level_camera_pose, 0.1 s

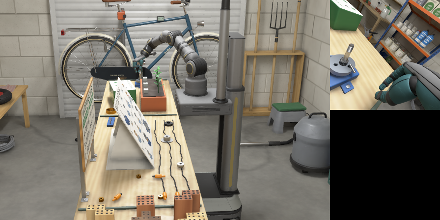R -186 690 2660, -3 98 -18, -92 -10 -37, 0, tips 13 30 105, 13 48 105, 6 37 63. Base. Camera 766, 0 34 94, 100 0 0
R454673915497598482408490463000t500500500i500500500m500500500 B500500500

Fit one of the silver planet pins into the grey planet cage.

R454673914501597475405493469007t500496500i499504500
